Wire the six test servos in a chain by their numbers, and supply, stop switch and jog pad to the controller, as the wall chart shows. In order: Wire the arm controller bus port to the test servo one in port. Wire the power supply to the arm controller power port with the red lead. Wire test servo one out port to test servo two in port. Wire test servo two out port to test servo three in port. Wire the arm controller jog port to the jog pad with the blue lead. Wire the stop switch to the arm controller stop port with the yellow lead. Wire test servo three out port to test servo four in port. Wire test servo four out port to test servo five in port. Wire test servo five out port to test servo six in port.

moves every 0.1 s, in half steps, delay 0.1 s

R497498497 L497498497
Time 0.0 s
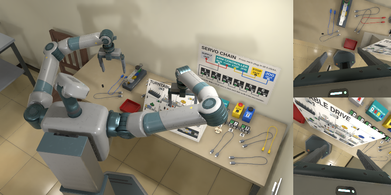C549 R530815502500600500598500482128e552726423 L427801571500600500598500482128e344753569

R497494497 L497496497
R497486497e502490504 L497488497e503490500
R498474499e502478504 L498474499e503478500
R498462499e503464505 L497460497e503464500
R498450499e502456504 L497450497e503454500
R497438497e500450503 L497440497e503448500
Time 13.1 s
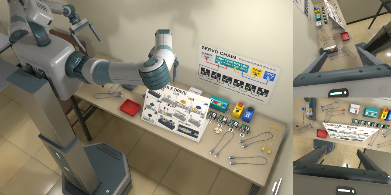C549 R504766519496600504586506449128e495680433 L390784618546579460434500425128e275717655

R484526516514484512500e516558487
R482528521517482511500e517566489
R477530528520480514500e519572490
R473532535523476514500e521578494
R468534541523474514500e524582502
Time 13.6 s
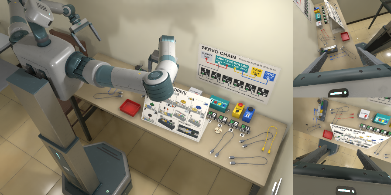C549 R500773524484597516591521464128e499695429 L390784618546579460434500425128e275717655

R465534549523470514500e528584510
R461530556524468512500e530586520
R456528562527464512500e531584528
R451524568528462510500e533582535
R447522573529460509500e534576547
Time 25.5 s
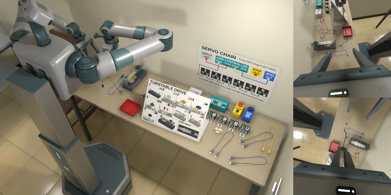C549 R426787582490599505539500592013e509723542 L394817608548582469446500416097e287733658

R492360504518520538500 L531612450501500498506
R491366505517518535500 L544598451
R492378504517516533500e528466427 L548580452500498500504
R492398504514514527500e519474443 L547558459
R493422502510510522500e516482453 L543540468
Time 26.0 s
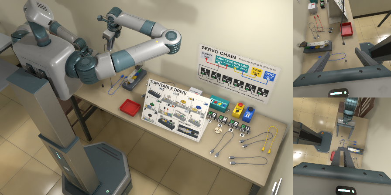C549 R425761583470594519550499586013e515716528 L402837599548582469446500416107e298749657

R494450500507506514500 L529522480501500498500
R497472500 L517510489
R497488500
L500500497
hold
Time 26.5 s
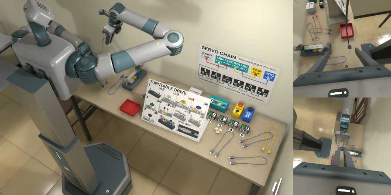C549 R425753584463590523554500584013e517712521 L407841595548582469446500416107e306756656

hold
hold
hold
hold
R496500499 L497498500
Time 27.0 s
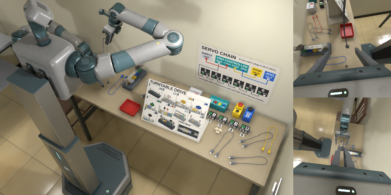C549 R425753584463590523554500584013e517712521 L407841595549582469446500416107e305756656

hold
hold
hold
hold
hold
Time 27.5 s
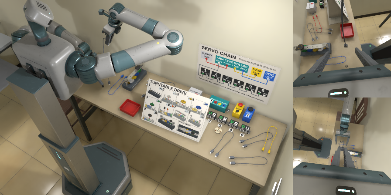C549 R424753584463590523553500584013e517712522 L407841595549582469446500416107e305756656

hold
hold
hold
hold
hold
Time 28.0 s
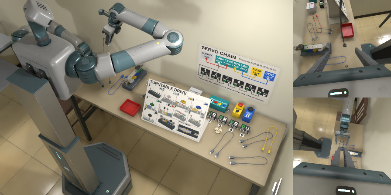C549 R424753584463590523553500584013e517712522 L407841595549582469446500416107e305756656

hold
hold
hold
hold
hold
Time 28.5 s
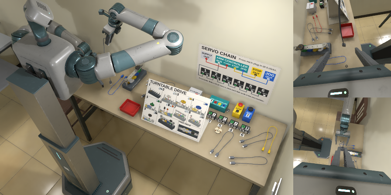C549 R424753584463590523554500584013e517712522 L407841595549582469446500416107e305756656

hold
hold
hold
hold
hold
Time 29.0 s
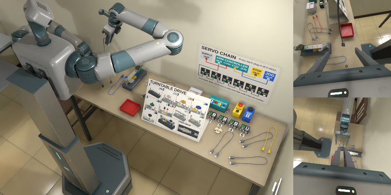C549 R424753584463590523554500584013e517712522 L407841595549582469446500416107e305756656

hold
hold
hold
hold
hold
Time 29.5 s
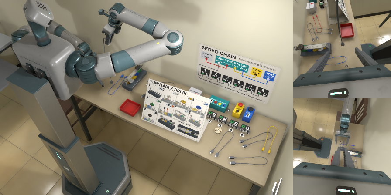C549 R424753584463590523554500584013e517712522 L407841595549582469446500416107e305756656

hold
hold
hold
hold
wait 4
L500500497500500500478
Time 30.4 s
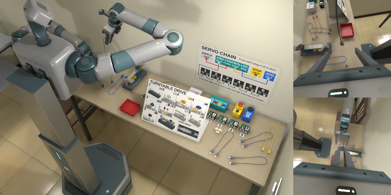C549 R424753584463590523554500584013e517712522 L407841595549582469446500416107e305756656

L506500492500504500500
L516502484500510500460
L531504476498518499460
L540506468498520499474
R500498497 L538504470498518499500
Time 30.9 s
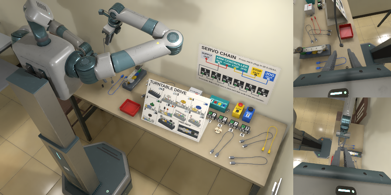C549 R424753584463590523554500584013e517712522 L409842593547582466442500419045e310756656

L530502473500512497500
L518500481
L507500488
hold
L500498497500500500497
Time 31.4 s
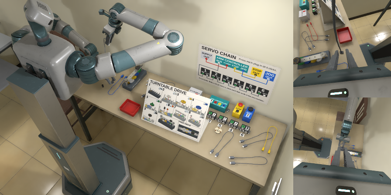C549 R424753584463590523554500584013e517712522 L416843588545581462435500424030e319756656

L498498499500500500497
L498498499500500500473
hold
hold
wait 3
R504498508 L505498509500498500500
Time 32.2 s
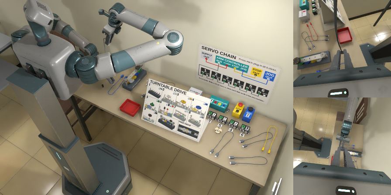C549 R424753584463590523554500584013e517712522 L416843588545581462435500424014e319756656

R513498522 L513498522500496500500
R525498542 L527498543502492501500
R536500559 L538500561502488501500
R545500571 L545500574502484501500
R546498575 L547498578502484501500e529474506
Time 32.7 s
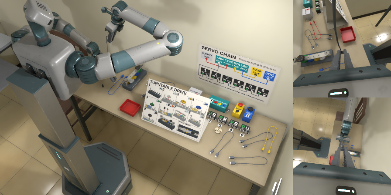C549 R429753592463590523553500585013e516715523 L421843597546581464439500421014e322753657

R538498563 L541498566502486501500e526476506
R528498547 L531496550502490501500e523482504
R517498527 L517498530
R507498514
R500498503 L502498504
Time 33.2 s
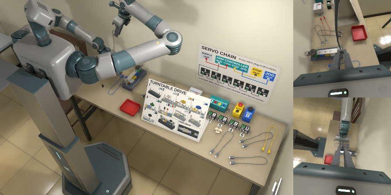C549 R437753603463590523553500585013e515716526 L429843609548582469446499416014e325749658

hold
L498498499
hold
hold
B501498500
B502491500
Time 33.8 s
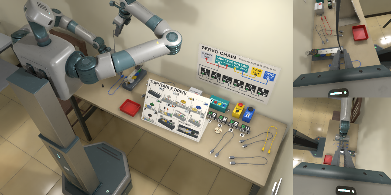C549 R437753604463590523553500584013e515716526 L429843609548582469446500416014e325749658

B505482500
B508473500
B510464500
B512455500
B514449500
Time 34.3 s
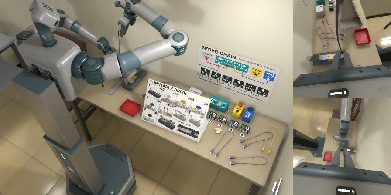C549 R450753600464590523554500584013e532716521 L442843605548582469446500416014e342749653

B515444500
B516439500
B518436500
B518434500
B518434500
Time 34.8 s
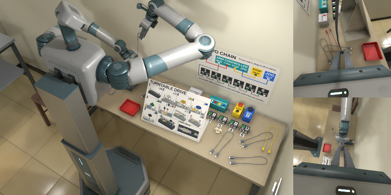C549 R479753590463590523553500584013e557716513 L471843596548582469446500416014e368749645

B518435500
B517438500
B516441500
B515447500
B513453500
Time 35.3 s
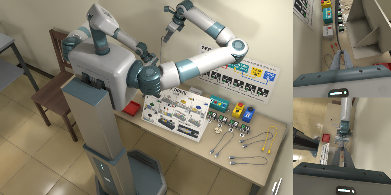C549 R517753579463590523553500584013e597716501 L509843584548582469446500416014e407749632

B510461500
B508469500
B506478500
B504487500
hold
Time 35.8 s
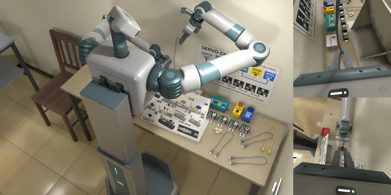C549 R534753573463590524553500585013e612716497 L526843579548582469446500416014e422749628

hold
hold
hold
hold
R508510494
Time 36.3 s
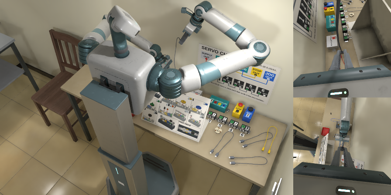C549 R534753573463590523553500585013e612716496 L525843579548582469446500416014e422749627

R514522493502500501500
R522542490502500504500 L506498492
R532558487503500505500 L516498484
R544580482506500508500 L532498472
R556596479506500508500 L547498459
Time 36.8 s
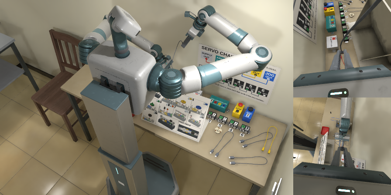C549 R538761572461589524553500585013e615724488 L528843577548582469446500416014e425750627

R565608476507500511500 L565498445
R567612476507500511500e510566410 L578500435502498501500
R566614477507500511500e506560411 L585502430503498500500
R563614477508500509500e500554422 L589504428
R563612477508500509500e497550429 L586510428
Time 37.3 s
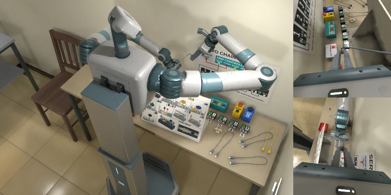C549 R551783568454584528553500585013e617736472 L542843566548582469446500416014e439755623

R563612477506500508500 L586514428
R563612477506502508500 L581520432503498500500
R563612477508502509500 L571528434e584532443
R565614476508500509500 L556542443e569534446
R565612476508500509500 L540552452
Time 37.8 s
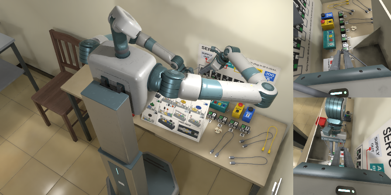C549 R567810562447578533553500585013e615749455 L562848550548583471447501415014e462763609

R563612477506500508500 L521564465
R562612479506500508500 L508564478
R558614481505500509500 L497560487
R551616483506502508500e478558513 L494546492
R538614485505502507500e478558520 L495530496
